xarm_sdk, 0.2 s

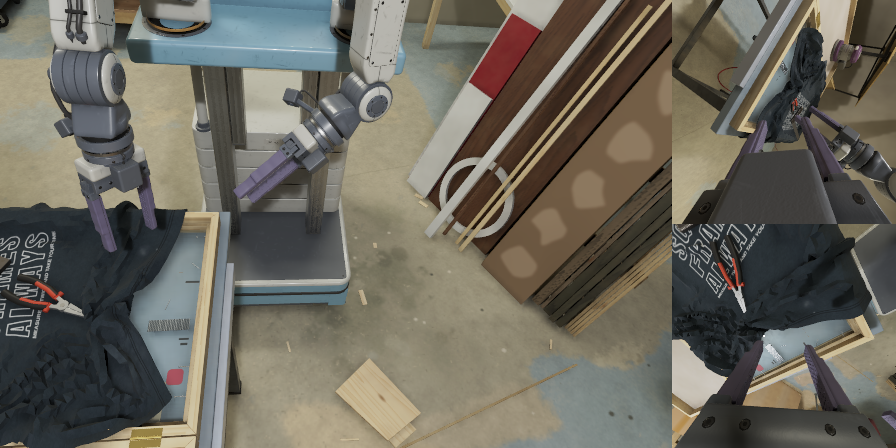R 724 -215 131, 21 0 -98, -73 67 -15, 60. L 667 -35 160, 36 -76 -55, 56 -29 77, 50. Camera 1173 7 702, -63 13 -77, 9 99 10
right.set_servo_cartesian([724.1, -214.8, 131.3, -171.1, 8.0, -131.3])
right.set_gripper_position(639)
left.set_servo_cartesian([666.8, -34.9, 159.7, 125.2, 18.6, 38.1])
left.set_gripper_position(531)

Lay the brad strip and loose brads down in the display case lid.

finish()
